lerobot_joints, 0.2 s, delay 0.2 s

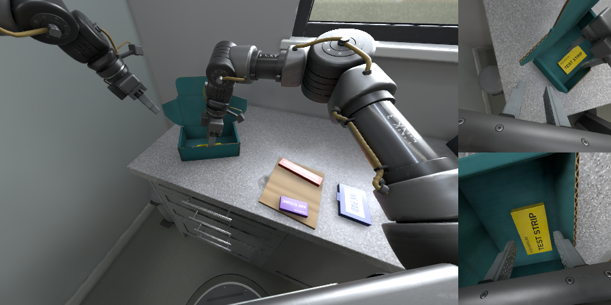R joints 110 4 -106 74 -67 28 75, 587 -1 45, 0 24 -97, -100 0 0, 59. L joints 133 25 -126 87 -48 37 -72, 623 171 183, 22 -35 -91, -81 -58 2, 30. Torso joints 635. Base. Head -8 44. Camera 132 -12 425, 71 -10 -70, -14 -99 0
{"right_j1.pos": 110.4, "right_j2.pos": 4.1, "right_j3.pos": -106.1, "right_j4.pos": 74.0, "right_j5.pos": -67.0, "right_j6.pos": 27.8, "right_j7.pos": 75.2, "right_grip.pos": 54, "left_j1.pos": 133.4, "left_j2.pos": 25.5, "left_j3.pos": -125.7, "left_j4.pos": 86.7, "left_j5.pos": -47.7, "left_j6.pos": 36.9, "left_j7.pos": -72.1, "left_grip.pos": 28, "t1.pos": 635.2, "forward.pos": 0.0, "left.pos": 0.0, "turn_left.pos": 0.0, "pan.pos": -8.1, "tilt.pos": 44.1}

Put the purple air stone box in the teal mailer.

{"right_j1.pos": 119.0, "right_j2.pos": 6.4, "right_j3.pos": -108.2, "right_j4.pos": 77.2, "right_j5.pos": -69.1, "right_j6.pos": 41.1, "right_j7.pos": 58.7, "right_grip.pos": 54, "left_j1.pos": 133.5, "left_j2.pos": 25.3, "left_j3.pos": -125.7, "left_j4.pos": 86.5, "left_j5.pos": -47.8, "left_j6.pos": 37.1, "left_j7.pos": -72.2, "left_grip.pos": 28, "t1.pos": 634.2, "forward.pos": 0.0, "left.pos": 0.0, "turn_left.pos": 0.0, "pan.pos": -8.1, "tilt.pos": 44.1}
